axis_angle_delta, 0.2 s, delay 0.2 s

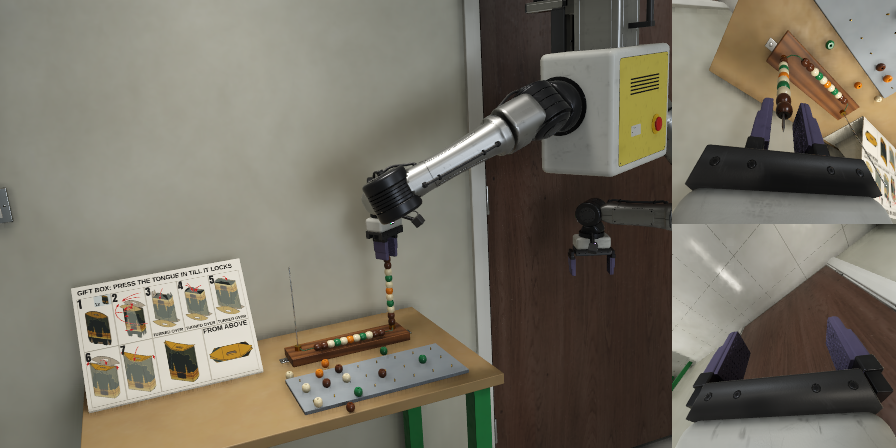R 140 -220 850, 0 0 -100, 78 62 0, 94. L 447 320 999, 0 0 -100, -10 100 0, 27. Base. Camera -705 1537 1503, 72 -65 -24, -69 -72 -9

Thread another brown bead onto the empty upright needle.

left position: -3.1 -0.2 0.1; rotation: 0.02 -0.03 -1.00 1.0; gripper: 3.4
base: 0.0 0.0 0.0
